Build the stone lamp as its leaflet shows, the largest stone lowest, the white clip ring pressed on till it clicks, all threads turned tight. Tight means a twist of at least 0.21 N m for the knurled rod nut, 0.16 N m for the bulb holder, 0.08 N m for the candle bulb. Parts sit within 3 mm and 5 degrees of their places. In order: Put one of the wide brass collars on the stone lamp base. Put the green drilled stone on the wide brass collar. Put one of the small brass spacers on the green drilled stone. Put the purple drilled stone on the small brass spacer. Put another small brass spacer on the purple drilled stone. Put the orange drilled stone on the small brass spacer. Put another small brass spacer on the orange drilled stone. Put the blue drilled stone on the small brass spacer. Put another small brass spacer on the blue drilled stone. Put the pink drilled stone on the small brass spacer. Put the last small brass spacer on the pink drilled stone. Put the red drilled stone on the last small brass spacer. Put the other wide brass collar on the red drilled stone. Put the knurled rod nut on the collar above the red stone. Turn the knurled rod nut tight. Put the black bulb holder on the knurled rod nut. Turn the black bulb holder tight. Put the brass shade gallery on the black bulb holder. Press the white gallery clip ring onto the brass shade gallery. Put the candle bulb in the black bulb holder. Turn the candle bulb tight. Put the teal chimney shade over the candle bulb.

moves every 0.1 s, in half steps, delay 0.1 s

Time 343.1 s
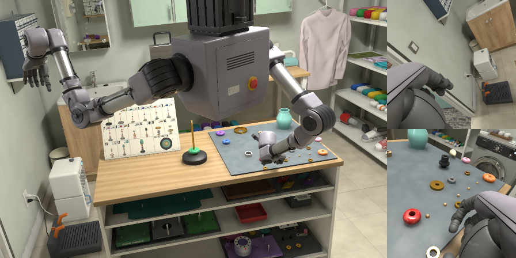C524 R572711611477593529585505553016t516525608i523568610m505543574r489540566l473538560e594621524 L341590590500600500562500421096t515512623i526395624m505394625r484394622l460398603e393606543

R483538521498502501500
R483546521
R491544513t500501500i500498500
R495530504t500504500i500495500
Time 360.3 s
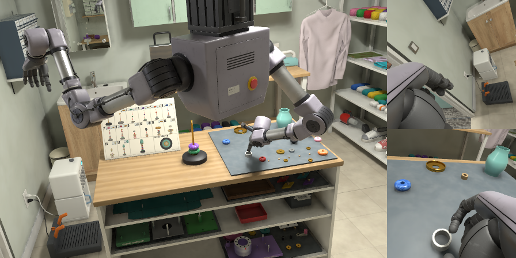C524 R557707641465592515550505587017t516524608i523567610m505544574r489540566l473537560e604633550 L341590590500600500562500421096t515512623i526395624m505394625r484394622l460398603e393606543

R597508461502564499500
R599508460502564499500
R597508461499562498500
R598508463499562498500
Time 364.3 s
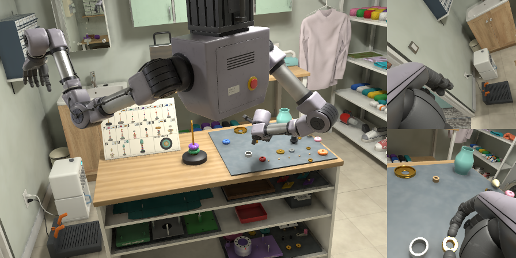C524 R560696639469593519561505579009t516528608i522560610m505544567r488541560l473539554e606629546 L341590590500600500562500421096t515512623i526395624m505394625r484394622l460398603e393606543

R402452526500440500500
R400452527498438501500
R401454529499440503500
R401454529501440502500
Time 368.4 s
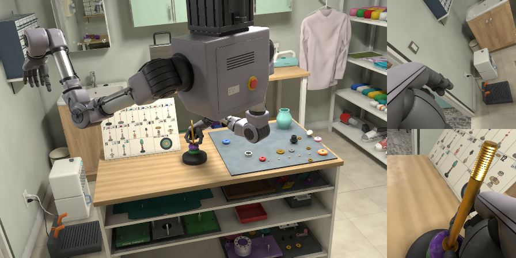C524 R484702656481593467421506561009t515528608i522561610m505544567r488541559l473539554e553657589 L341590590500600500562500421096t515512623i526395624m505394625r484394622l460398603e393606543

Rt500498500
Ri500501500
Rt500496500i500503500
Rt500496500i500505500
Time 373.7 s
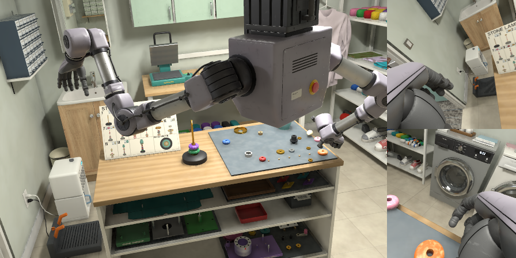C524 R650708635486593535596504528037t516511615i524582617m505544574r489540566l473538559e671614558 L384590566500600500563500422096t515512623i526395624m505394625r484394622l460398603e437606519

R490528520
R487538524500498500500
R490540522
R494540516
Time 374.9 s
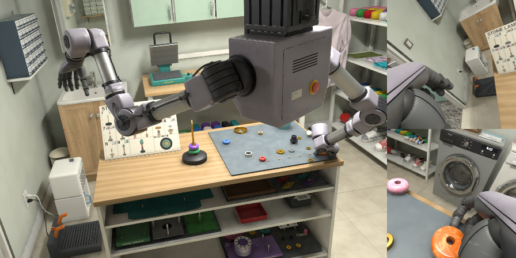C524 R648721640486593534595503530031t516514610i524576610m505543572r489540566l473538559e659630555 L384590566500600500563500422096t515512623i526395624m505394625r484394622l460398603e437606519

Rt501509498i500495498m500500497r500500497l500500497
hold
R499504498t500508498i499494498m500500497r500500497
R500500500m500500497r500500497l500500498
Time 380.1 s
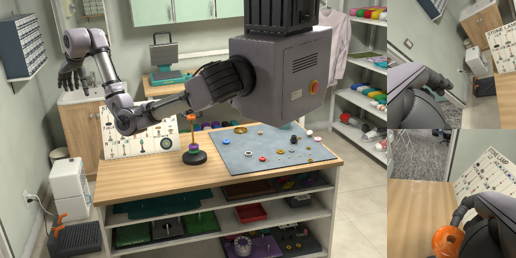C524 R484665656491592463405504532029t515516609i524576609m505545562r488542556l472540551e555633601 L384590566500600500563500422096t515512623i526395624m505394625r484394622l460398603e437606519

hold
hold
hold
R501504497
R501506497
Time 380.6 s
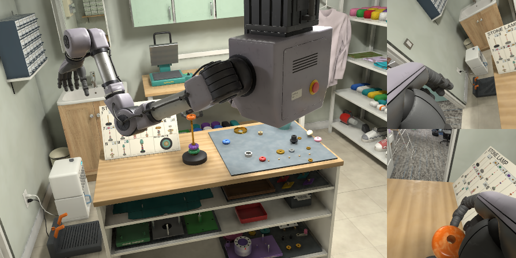C524 R484665657491592463405504532029t515516609i524576609m505545562r488542556l472540551e555633602 L384590566500600500563500422096t515512623i526395624m505394625r484394622l460398603e437606519

R501510497
R500510500
R500510500
R500508500
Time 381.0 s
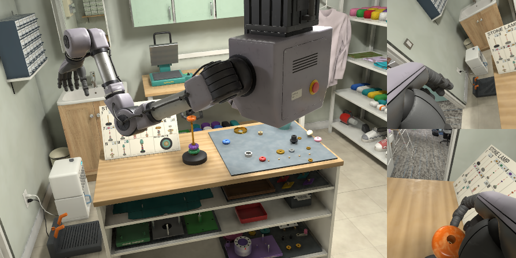C524 R484667656491592463405504532029t515516609i524576609m505545562r488542556l472540551e555633601 L384590566500600500563500422096t515512623i526395624m505394625r484394622l460398603e437606519

hold
hold
hold
R500504500
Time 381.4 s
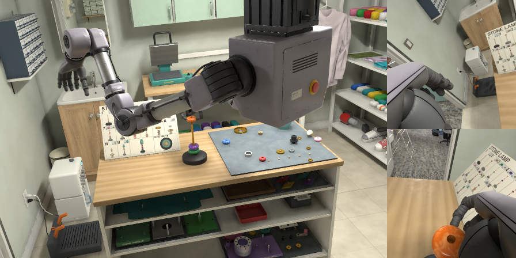C524 R484668656491592463405504532029t515517609i524576609m505545562r488542556l472540551e555633601 L384590566500600500563500422096t515512623i526395624m505394625r484394622l460398603e437606519

R503512501502498499500
R503534501
R503558501
R502578499
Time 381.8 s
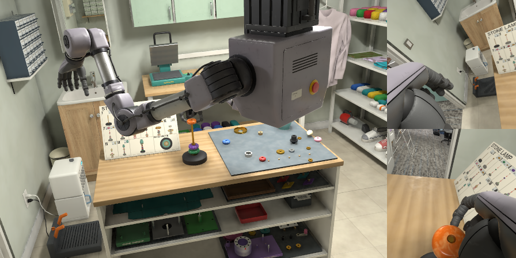C524 R484673656492593464405504531029t516517609i524576609m505545562r488542556l472540551e555634601 L384590566500600500563500422096t515512623i526395624m505394625r484394622l460398603e437606519

R502590499501500502500
R502590499
R502582499
R500566500
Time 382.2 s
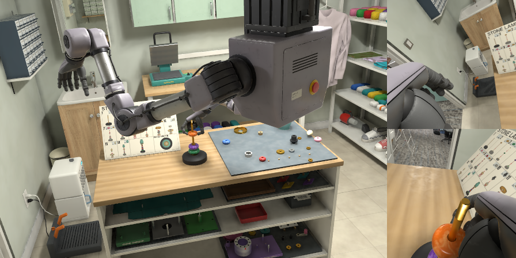C524 R484691656491593463405504531028t516517609i524576609m505545562r488542556l472540551e556634602 L384590566500600500563500422096t515512623i526395624m505394625r484394622l460398603e437606519

R500548500t501504499i500495499r500501500
R500526500t500501500i500498500
R500510500t500499500i500501500r500499500
Rr500499500
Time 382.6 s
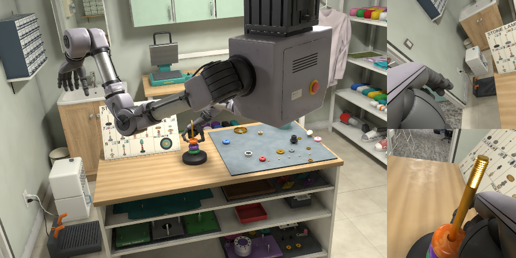C524 R484699656491593464405503531029t515517609i524577610m505545562r488543556l472540551e555631604 L384590566500600500563500422096t515512623i526395624m505394625r484394622l460398603e437606519

Rt500499500i500501501
R500500500t500499500i500501502
Rt500497502i500503505
Rt500496503i500504506
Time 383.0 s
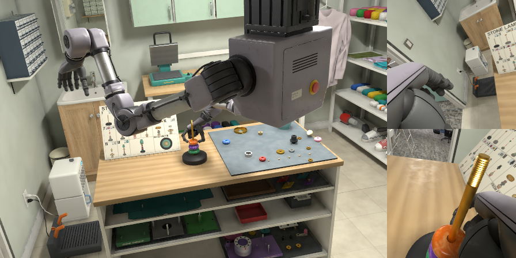C524 R484699656491593464405503532032t515515609i524579611m505545562r488542556l472540551e555631604 L384590566500600500563500422096t515512623i526395624m505394625r484394622l460398603e437606519

Rt500496504i500502504m500499502r500500502l500499502
R502498508t500498503i500500501m500499506r500499505l500499504
R505490524t500499502i500499499r500499505l501498505
R514484540500504500500t500505496i500497496m500500510r500499508l500499507
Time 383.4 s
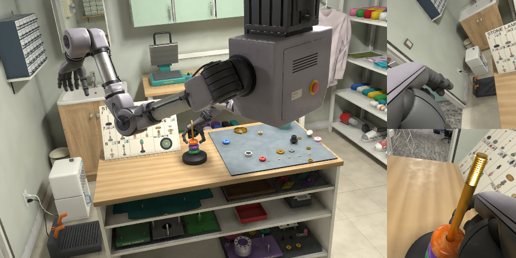C524 R484699657491593464405503531037t515511613i524582616m505544566r488541559l473539554e555631604 L384590566500600500563500422096t515512623i526395624m505394625r484394622l460398603e437606519

R528482542500510500500t500508495i499494494m500500507r500499506
R548490526500518500500t500511496i499492495
R567500502500526500500t500509498i499490497
R577508481500532500500t500504499i500499499
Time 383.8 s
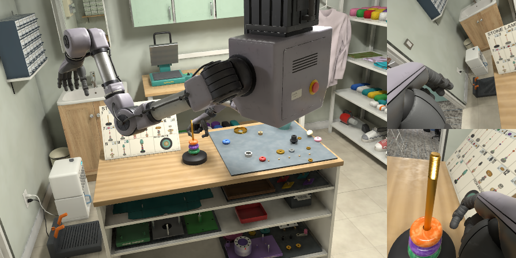C524 R492696664488593465409503540024t515520609i523575610m505544574r489540566l473538560e559632607 L384590566500600500562500422096t515512623i526395624m505394625r484394622l460398603e437606519

R590512471500540500500t500499500i500499500
R604512467498546501500t500501500i500498500
R617512463498550501500t501499500i500497500
R621512461500552500500t500499500i500499500
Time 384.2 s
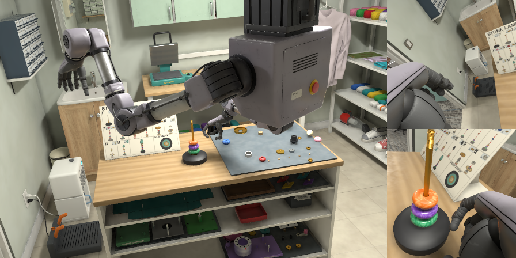C524 R512698659478593470425503566020t515523608i523571610m505544574r489540566l473538560e578649590 L384590566500600500562500422096t515512623i526395624m505394625r484394622l460398603e437606519

R622514458498554501500t500501500i500498500
R620514459498554501500l500500499
R621514461499552498500t500501500i500499500l500499500
R619514462499552498500i500499500
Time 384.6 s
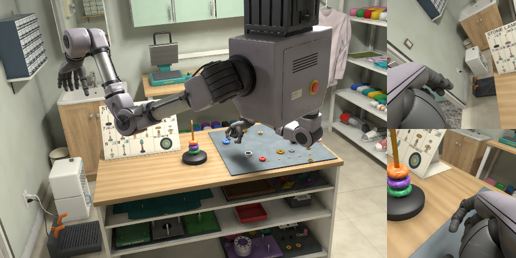C524 R537701651468593481457504590018t515523608i523569609m505544574r489540566l473538559e603656570 L384590566500600500562500422096t515512623i526395624m505394625r484394622l460398603e437606519

R619512462500554500500t500503499i500497499m500500499r500500499l500500499
R623512460500554500500t500499500i500499500m500499500r500501500l500501500
R618514460500552500500t500501500i500501500m500500501r500501500
R621514461500554500500m500500501r500500501l500500501
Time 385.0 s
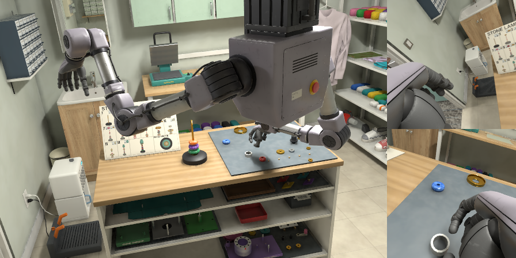C524 R563703643463593494494504600016t515524608i523567609m505543574r489540566l473538559e623653554 L384590566500600500563500422096t515512623i526395624m505394625r484394622l460398603e437606519

R618512460500554500500
R619512462500554500500
R621514461500554500500
R616514461500552500500
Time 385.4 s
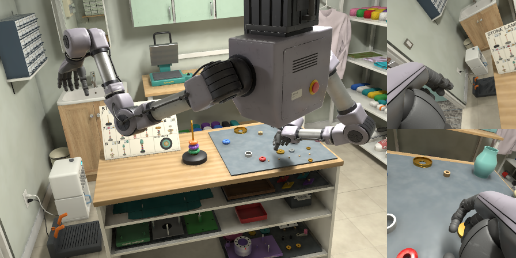C524 R588706636463593508533505594016t516525608i523569609m505544575r489540567l473538560e641643543 L384590566500600500562500422096t515512623i526395624m505394625r484394622l460398603e437606519

R616514461499554498500
R617512463499554498500
R612512465500550500500
R602512468500546500500
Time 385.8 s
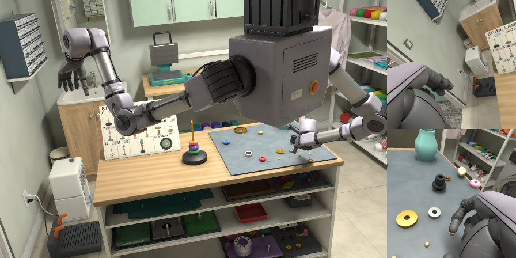C524 R613708628469593521566505575017t516525608i523569609m505544575r489540567l473538560e655631539 L384590566500600500563500422096t515512623i526395624m505394625r484394622l460398603e437606519

R580510473499538498500
R561506480501528497500
R542504487501520497500
R521502492
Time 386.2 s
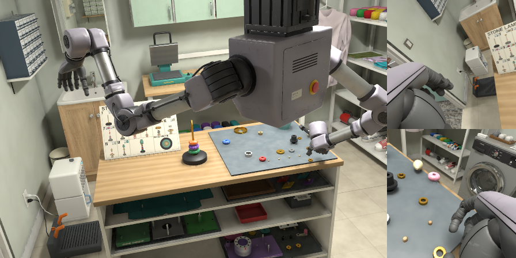C524 R630710623476593528583504556017t516525608i523569609m505544575r489540567l473538560e662624539 L384590566500600500563500422096t515512623i526395624m505394625r484394622l460398603e437606519

hold
hold
hold
hold
R494512507499500503500
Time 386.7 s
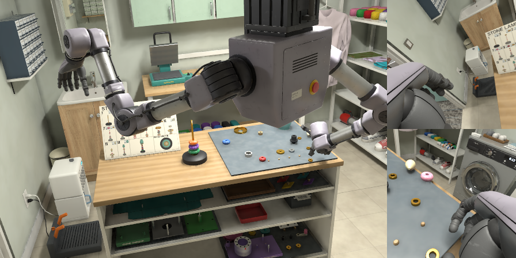C524 R631710622477593529584504554017t516525608i523569609m505544575r489540567l473538560e662623539 L384590566500600500563500422096t515512623i526395624m505394625r484394622l460398603e437606519

R488526512
R484536514
R484542514
R490540511500502500500
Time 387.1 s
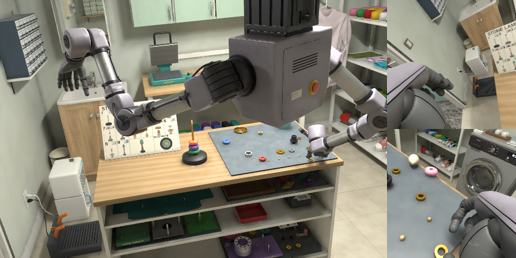C524 R629716625476593528584505554017t516525608i523569609m505544575r489540567l473538560e658628539 L384590566500600500563500422096t515512623i526395624m505394625r484394622l460398603e437606519

R494532507t500502500i500499500
R498520501t500505500i500495500
R500512500
Ri500495500
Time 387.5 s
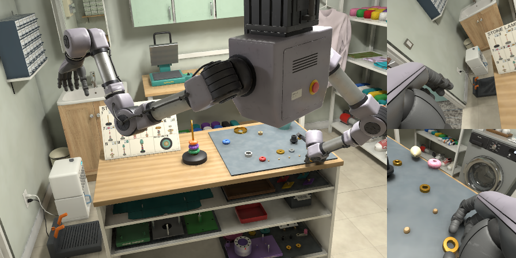C524 R627722626476593529584505553012t516528608i523566609m505544575r489540567l473538560e653633539 L384590566500600500563500422096t515512623i526395624m505394625r484394622l460398603e437606519

Rt500496500i500495500
Ri500495500
Rt500498500i500499500m500500499r500500499
Rt500504499i500498498m500500497r500500497l500500498
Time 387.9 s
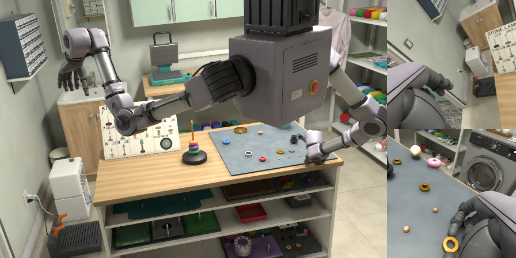C524 R627722626476593529584505553012t515525608i522561610m505544575r489540567l473538560e652634539 L384590566500600500563500422096t515512623i526395624m505394625r484394622l460398603e437606519

hold
Rt500504499i500498499m500500497r500500497l500500497
Ri500498500m500500497r500500497
Rt501503500m500500497r500500497l500500498
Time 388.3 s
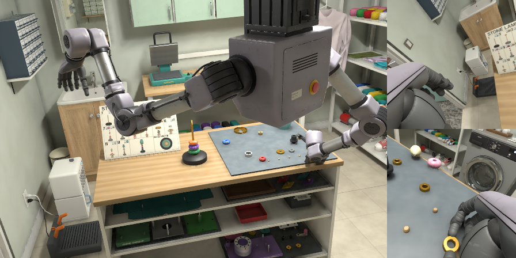C524 R627722626476593529584505553009t515528608i522561609m505544571r489540563l473538557e652634539 L384590566500600500563500422096t515512623i526395624m505394625r484394622l460398603e437606519

Ri500497499m500500497r500500497l500500498
Rt501503500i500496499m500500497r500501498l500500498
Rl500501498
hold
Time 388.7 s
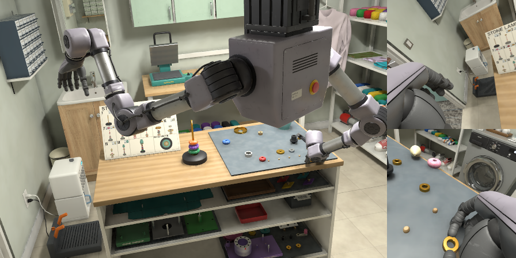C524 R627722626476593529584505553009t515528608i522561609m505544567r489541560l473538555e652634539 L384590566500600500563500422096t515512623i526395624m505394625r484394622l460398603e437606519

R500496500
R500478500
R496458500500498500500
R474448506500488500500
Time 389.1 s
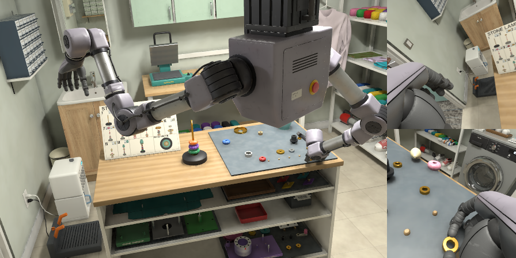C524 R627719626476593529584505553009t515528609i522560610m505544567r488541560l473539554e653633539 L384590566500600500563500422096t515512623i526395624m505394625r484394622l460398603e437606519

R445448515500474500500
R414452523500462500500
R393454526500454500500
R378454528499448503500
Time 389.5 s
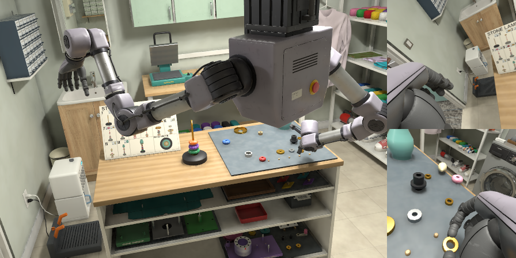C524 R614708629471593523571505570009t515528609i522560610m505544567r488541560l473539554e655631540 L384590566500600500563500422096t515512623i526395624m505394625r484394622l460398603e437606519

R377454529499446503500
R379454530500446500500
R378456531500444500500
R379456530500446500500
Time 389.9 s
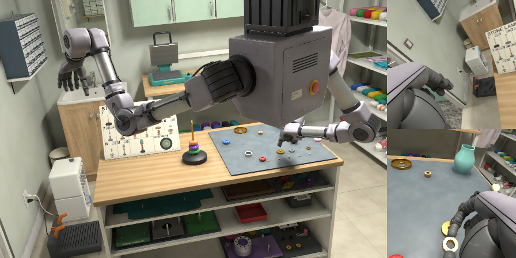C524 R587699635464593509539506592009t515528609i522560610m505544567r488541560l473539554e644640541 L384590566500600500563500422096t515512623i526395624m505394625r484394622l460398603e437606519

R379454530500446500500
R378454528500446500500t501504498r500501499
R378454531500444500500
R379456530498446501500
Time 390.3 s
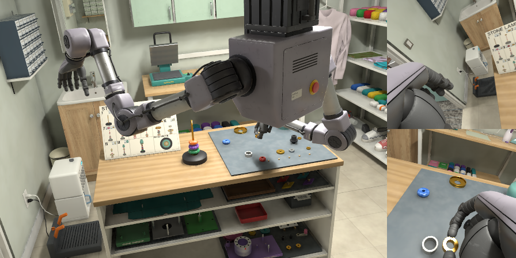C524 R561689641463593495500505600009t516528608i522560610m505544567r488542559l473539554e626651549 L384590566500600500563500422096t515512623i526395624m505394625r484394622l460398603e437606519

R378454531498446501500
R375454530500446500500
R378456528500446500500
R375454530500446500500
